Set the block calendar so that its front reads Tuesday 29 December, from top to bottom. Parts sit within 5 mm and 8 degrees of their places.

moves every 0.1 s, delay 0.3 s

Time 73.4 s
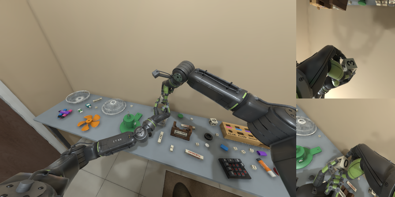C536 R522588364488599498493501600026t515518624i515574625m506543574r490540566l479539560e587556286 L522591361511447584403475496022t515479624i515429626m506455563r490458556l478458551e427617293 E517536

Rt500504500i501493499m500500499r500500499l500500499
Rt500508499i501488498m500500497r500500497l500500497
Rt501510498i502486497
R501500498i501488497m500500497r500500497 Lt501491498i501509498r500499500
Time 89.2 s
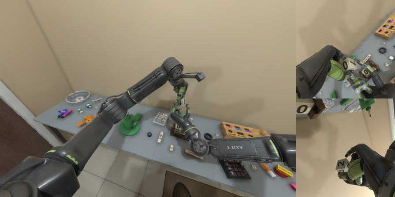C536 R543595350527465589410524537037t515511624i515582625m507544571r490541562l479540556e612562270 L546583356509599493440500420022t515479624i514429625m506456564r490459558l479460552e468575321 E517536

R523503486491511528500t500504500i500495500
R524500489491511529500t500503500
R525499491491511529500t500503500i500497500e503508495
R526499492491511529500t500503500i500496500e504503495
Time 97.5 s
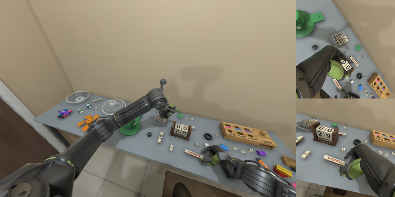C536 R574640305461590518542500591023t515520624i515573626m507544574r490541566l479539560e635578218 L540602351587547510545429446020t515478624i515429625m507456574r490460567l478461560e450599314 E517536

hold
R504507503
R507513506500499500500t500505500i500496500
R505516506t500504500e496507517
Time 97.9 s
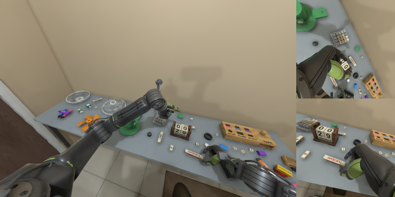C536 R574640305461590518542500591023t515520624i515573626m507544574r490541566l479539560e635578218 L539601351589543514544425451020t515478624i515429625m507456574r490460567l478461560e449600313 E517536

R502516505t500504500
R500513503t500503499i500496499
R498512501t500503500i500495500
R498509501t500508500
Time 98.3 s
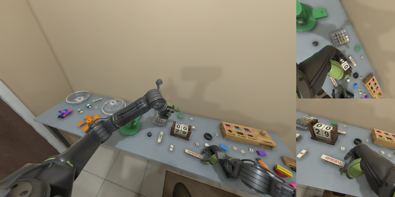C536 R575645308461590517541500591018t515524624i515570626m507544574r490541566l479539560e634579220 L539601351589543514544425451020t515478624i515429625m507456574r490460567l478461560e449601313 E517536

R498506501t500505501i500496501
R499504500i500495500
Ri500497500
Rt500505499i501493498r500500499
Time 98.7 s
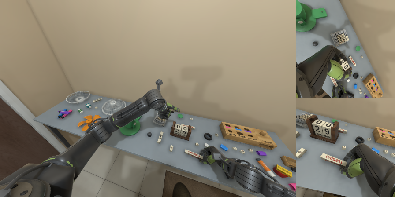C536 R574650309461590518541500591011t515529624i516565626m507544574r490541566l479539560e633582222 L539601351589543514544425451020t515478624i515429625m507456574r490460567l478461560e448601313 E517536

Rt500510497i501490497m500500497r500500497l500500498
Rt501513496i502488496
Rm500500497r500500497l501500497
Rt501511497m500500497r500500497
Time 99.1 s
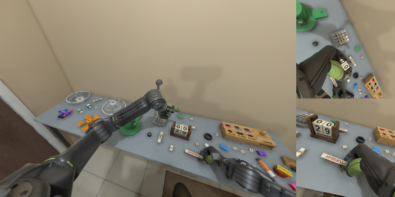C536 R574650309461590518541500591006t515531625i516561625m507544574r490541566l479539560e633582222 L539601351589543514544425451020t515478624i515429625m507456574r490460567l478461560e448601313 E517536

Rt501510497m500500497l501501497
Rm500500497r500500497
hold
R501500499m500500497r500500497l500500498
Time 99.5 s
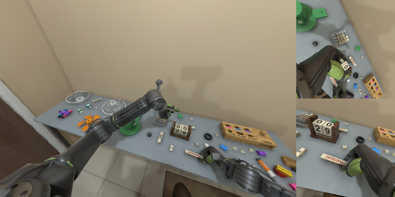C536 R574650309461591518541500591005t515533624i516561625m507544570r490540562l479539556e633582222 L539601351589543514544425451020t515478624i515429625m507456574r490460567l478461560e449601313 E517536

R501491499
R501479499
R501468499500501501500m500500497r500501498l500501498
R500461502501504503500
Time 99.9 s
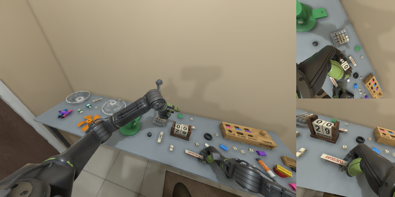C536 R574650309461591517541500591005t515533624i516561625m507544567r490540559l479540554e633582222 L539601351589543514544425451020t515478624i515429625m507456574r490460567l478461560e448601313 E517536

R500463510503513509500e500493514
R499470518504522515500m500501499r499501499l500501499
R498477523505526518500
R497482524505527519500 L503500498
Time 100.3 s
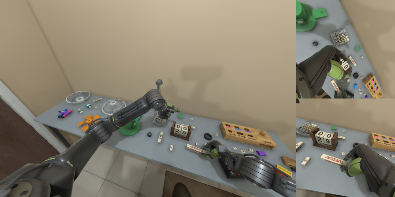C536 R573635310459589521546500589005t515533624i516561625m507544563r491541557l479541552e635577220 L539601351589543514544425450020t515478624i515429625m507456574r490460567l478461560e448601313 E517536

R497484523505527519500 L513496493
R497484523506527519500 L525491488
R497484523506527519500 L536492488
R496485523505527518500e479518544 L541498490
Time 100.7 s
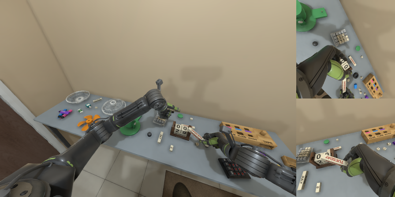C536 R572624321450574544575512565005t515533624i516561625m507545563r490542556l478542551e633579226 L540601351589543514544425451020t515478624i515429625m507456574r490460567l478461560e449600313 E517536

R495486521504525517500e476519543 L537505495
R495487519504522515500e472526538 L528510500
R496490514504517512500e471528531 L515508501
R497493511503513509500e473524526
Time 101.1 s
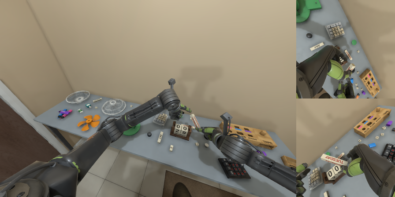C536 R570616333455557569589531533005t515533624i516561625m507545563r490542556l478542551e628586237 L555598346589543514544425450020t515478624i515429625m507456574r490460567l478461560e462598314 E517536

R499497505502507505500e480515520
hold
R502501498500501500500
Rt502510497r500501499
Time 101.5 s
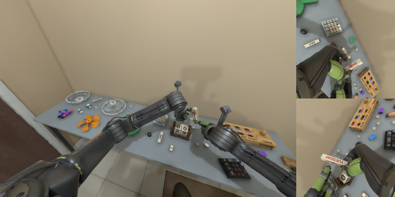C536 R569611340464547581588545513005t515533624i516561625m507545563r490542556l478542551e620596246 L560601347589543514544425451020t515478624i515429625m507456574r490460567l478461560e468598313 E517536

hold
L502501500
L506504501499499500500
L512506501i500499500
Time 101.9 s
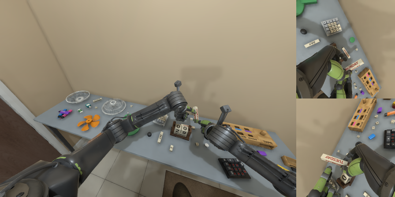C536 R569611340465546582588545512005t516533624i516561625m507545563r490542556l478542551e619597247 L560601347589543514544425450020t515478624i515429625m507456574r490460567l478461560e468598313 E517536

L514507501499499501500t500495499i500504499r500500499l500500499
L512506501t500498500i500502500
L511505501t500496500i500503500
R501501499 L509505500500499500500l501500500
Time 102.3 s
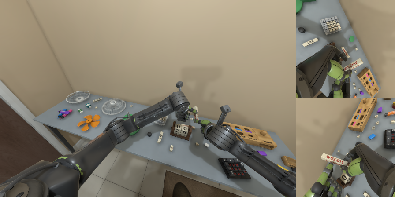C536 R569611340465546582588545512005t516533624i516561625m507545563r490543556l478542551e619597247 L563602348589543515545425452020t515478624i515429625m507456574r490460567l478461560e470598313 E517536

L507504500t500497500i500509500
L505503500t500496500i500503500
L504502499i500504500
Lt500496500i500503500e488500503
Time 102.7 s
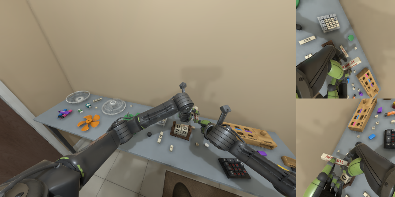C536 R569611340465546581588545512005t516533624i516561625m507545563r490543556l478542551e619597247 L567604348588544515546425453015t515474624i515432625m507456574r490460566l479461559e474598312 E517536

L501501499t500497500
Lt500499500i500501500
Lt500495499i500505499m500500499r500500499l500500499
Lt501490497i502509497m500500497r500500497l500500497
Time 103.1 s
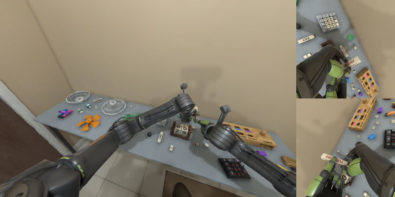C536 R569611340465546582588545512005t516533624i516561625m507545563r490543556l478542551e618597247 L568605348588544515546425453008t515470624i515437625m507456574r490460566l479461559e474597312 E517536

Lt501489497i502510497
Lt501489497i502511497m500500497r500500497
Li501510497m500500497r500500497l501499498
Lm500500497l501499498
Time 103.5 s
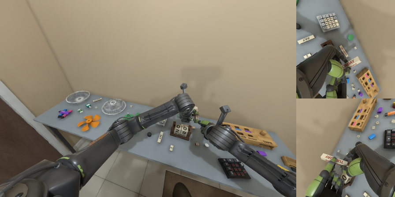C536 R569611340465546581588545512005t516532624i516561625m507545563r490543556l478542551e619597247 L568605348588544515546425453005t515468624i516439625m507456572r490460564l479461557e474597312 E517536

Lm500500497r500500497l501499498
Lm500500497r500500497l500500498
R501500499t501505499i501494499 L501500499
R501498499t499500500i500499500e491506511 L501498499m500500497r500499498l500500498
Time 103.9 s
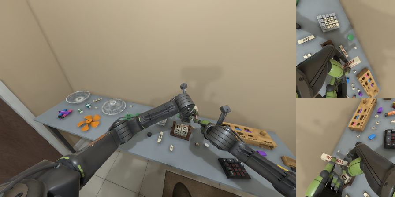C536 R569611340465546582588545512005t516532624i516561625m507545563r490543556l478542551e618597247 L568605349588544515546425453005t515468624i516439625m507456569r490460561l479460555e474597312 E517536

Rt500498500i500502500e490507511 L501497499
Rt500496500i500504500
Rt500492500i499508500m500500502r500499502l500499501 Lm500499498r499499499l500499499
Ri499508500m500499507r500498506l501497503
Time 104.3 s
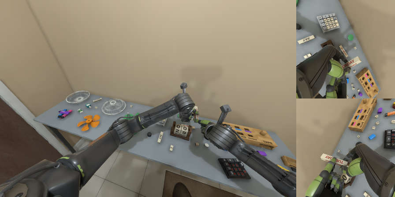C536 R569610340465546582588545512007t516531624i516561626m507545563r490543556l478542551e618598247 L568604349588544516546425453005t515468624i516439625m507456565r490460558l479460553e474597312 E517536

R503499494i499505500m500498508r500499505l501498505e494504507 L500503501501502501500
R506496486m499499507r500499503e494508501 L497507505502505504500r500499499l500499499
R511493479500498499500m499500505r500499505l500500502e497510494 L495509506505509508500
R516489475500496496500m500500502r500499505l500501503e504502490 L495507503508514511500
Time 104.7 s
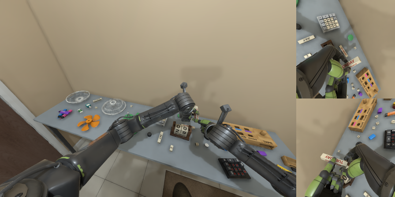C536 R569610340465546582588545512018t515524624i515569625m507544567r490541559l479540553e618598247 L568604349588544515546425452005t515468624i516439625m507455563r490459557l478459552e474596312 E517536

R520488476499492490500m500500502l500500503 L496505500510519515500
R522491484498486482500 L495503499512523518500
R523495491497482477500 L495504498513524519500
R522496495497481475500l500500501 L495505498513524520500
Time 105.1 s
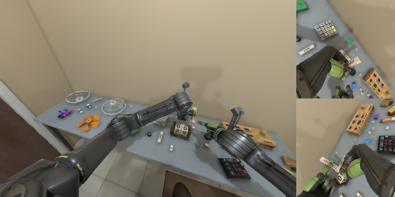C536 R574605331464548580590541516019t515523624i515570626m506543573r490540565l479540557e621600239 L565607350584555505546436438005t515468624i516439625m507455563r490458556l478458551e472594314 E517536

R521497496497481475500 L495504498514525520500
R520497496497480475500 L495504497514525520500e487485508
R520498495497480475500 L496504496513525520500e488483508
R520498495497481476500 L497505496513525520500
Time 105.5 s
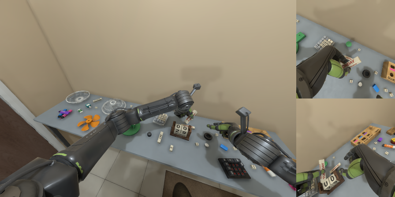C536 R582603327464564568591510539019t515523624i515570626m506543573r490540566l478539559e629590229 L562609350563577491534463413005t515468624i516439625m507455563r490458556l478458551e471587317 E517536

R520498495497481476500 L496506495513525519500
R519497496497481475500 L496507495513524519500
R518498496497481475500 L496509495513523519500
R518499495497480475500 L497514495512522517500
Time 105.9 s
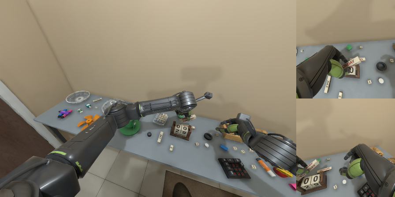C536 R591602325473579555574480565019t515523624i515570626m506543573r490540566l478539559e634581221 L558612348533594491505488401005t515468624i516439625m507455563r490458556l478458551e471580320 E517536

R518499495497481477500 L498520496509516512500
R516499495497484479500 L499527498504508506500e487508501
R514499496498487482500 L501524498e488508501
R511500497498489486500 L501511499500500500500
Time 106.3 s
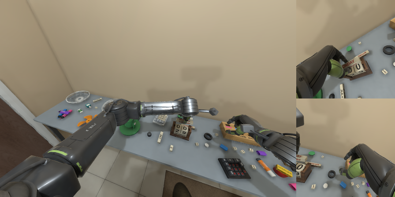C536 R599602323491589545540462583019t515523624i515570626m506543573r490540566l478539559e635574214 L555617347506600502473504404005t515468624i516439625m507455563r490458556l478458551e472576320 E517536

R507501497499492491500 L501503499
hold
R502501498
R501501499500500500500
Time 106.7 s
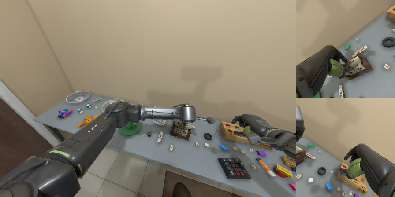C536 R604601322505591542514458590019t515523624i515570626m506543573r490540566l478539559e636570210 L555625347503600504468505405005t515468624i516439625m507455563r490458556l478458551e471579320 E517536

hold
hold
L500501498505500500500
L500501497509500499500
L500502497510500499500
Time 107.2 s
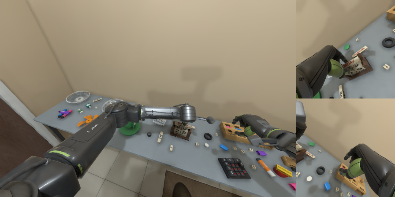C536 R605601322506590542511457590019t515523624i515570626m506543573r490540566l478539559e636570209 L555624347503600504469505405005t515468624i516439625m507455563r490458556l478458551e471579320 E517536

L500503497509500500500
L500502497508500500500t502489497r500499499
L500502497507500499500
L500503498505500499500
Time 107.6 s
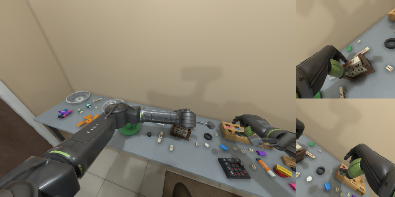C536 R605601322506590542511457590019t515523624i515570626m506543573r490540566l478539559e636570209 L554625347504599516469516406005t515468624i516439625m507455563r490458556l478458551e471580320 E517536

L501505498503500500500
L501506499
L502507499
L503505498
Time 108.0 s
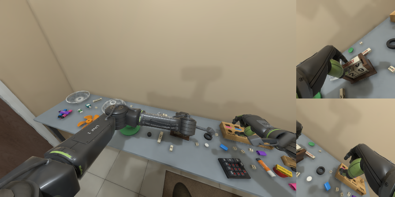C536 R605601322506590542511457590019t515523624i515570626m506543573r490540566l478539559e636570209 L554626347505597525469525408005t516468624i516439625m507455563r490457556l478458551e470581320 E517536

L504502497500500499500
L502502498499500497500
L500502499498500495500
L499502498
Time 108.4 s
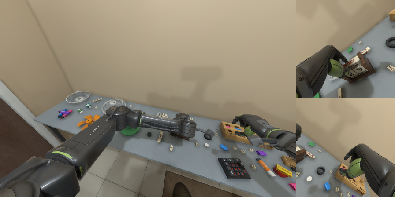C536 R605601322506590542511457590019t515523624i515570626m506543573r490540566l478539559e636570209 L554628346505597525469526408005t516468624i516439625m507455563r490457556l478458551e471583319 E517536

L499502496499500499500
L499502499494500502500
L501502503487500505500e492491504
L502503504484500506500
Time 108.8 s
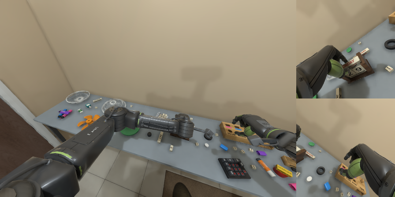C536 R605601322506590542511457590019t515523624i515570626m506543573r490540566l478539559e636570209 L554628346510597523470525408005t516468624i516439625m507455563r490457556l478458551e469584319 E517536

L503504504485500505500
L502505502491500503500
L502505501497500501500
L501504500
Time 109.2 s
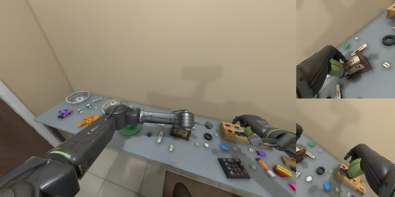C536 R605601322506590542511457590019t515523624i515570626m506543573r490540566l478539559e636570209 L554630346503600505469506405005t516467624i516439625m507455563r490457556l478458551e470582319 E517536

hold
hold
hold
hold
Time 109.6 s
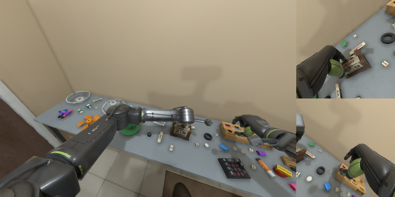C536 R605601322506590542511457590019t515523624i515570626m506543573r490540566l478539559e636570209 L554631347501600499469500405005t516467624i516439625m507455563r490457556l478458551e472582319 E517536

Lt501492498i501507498
Lt500497499i500502499
Lt500501500i500499500
Lt500503500i500497500
Lt500505500i500495500
Lt500507500i500493500m500502503r500502504l500502504
Lt500505500i500495500m500501504r500501503l500501503
Lm499501509r500502507l501502506
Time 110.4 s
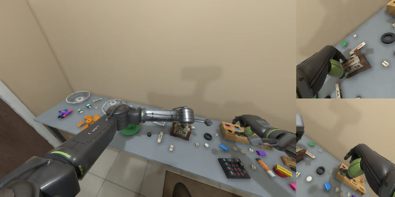C536 R605601322506590542511457590019t515523624i515570626m506543573r490540566l478539559e636570209 L554631347501600499469500405009t515470624i515437625m507455563r490457556l478458551e471582319 E517536

L501499499m499501507r500501504l501501503
L501492499m500500506l500500502
L501482499r500500502l500500502
L502472499r500500502
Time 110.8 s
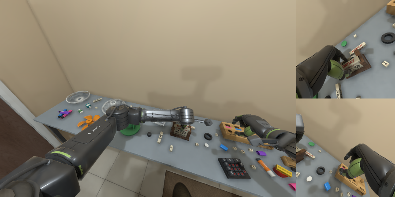C536 R605601322506590542511457590019t515523624i515570626m506543573r490540566l478539559e636570209 L554631347501600499469500405016t515475624i516431625m506457569r490459561l478460555e471582319 E517536

L500466499t500505500i500495500m500500501r500500502e488482507
L490465495r500500502l500500502e478481509
L477466492r500500502e465483510
Re500500512 L465472488
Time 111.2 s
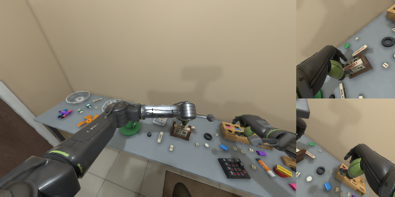C536 R605601322506590542511457590019t515523624i515570626m506543573r490540566l478539559e636570209 L554622346501600499469500405017t515476624i516431625m507457573r490460564l478461558e472578320 E517536

L458480486l501500501
L458486486
L464489487
L472491489
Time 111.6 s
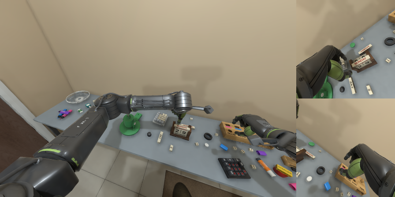C536 R605601322506590542511457590019t515523624i515570626m506543573r490540566l478539559e636569209 L542608343502600500469500405024t515480624i516426625m507457574r490460566l478461559e463571323 E517536

L479493491
L489496495
hold
L501501499
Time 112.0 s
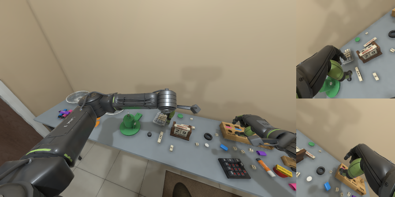C536 R605601322506590542511457590019t515523624i515570626m506543573r490540566l478539559e636569209 L527603338502600500469500405024t515480624i516426625m507457574r490460566l479461560e448569324 E517536

hold
hold
hold
hold
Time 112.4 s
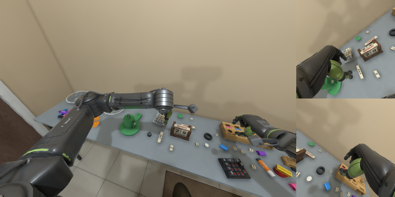C536 R605601322506590542512457590019t515523624i515570626m506543573r490540566l478539559e636569209 L525602337501600500469500405024t515480624i516426625m507457574r490460566l479461560e445569324 E517536

hold
hold
hold
hold
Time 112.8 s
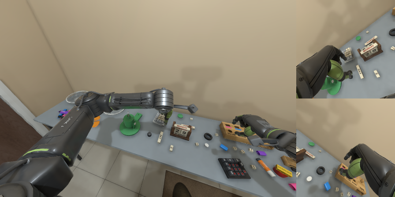C536 R605601322506590542511457590019t515523624i515570626m506543573r490540566l478539559e636569209 L525602337501600500469500405024t515480624i516426625m507457574r490460566l479461560e445569324 E517536

hold
hold
hold
hold
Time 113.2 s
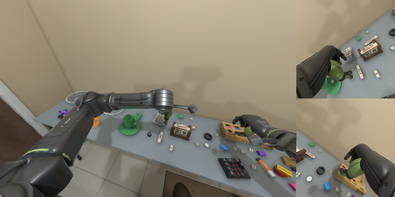C536 R605601322506590542511457590019t515523624i515570626m506543573r490540566l478539559e636569209 L525603337501600500469500405024t515480624i516426625m507457574r490460566l479461560e445569324 E517536

done
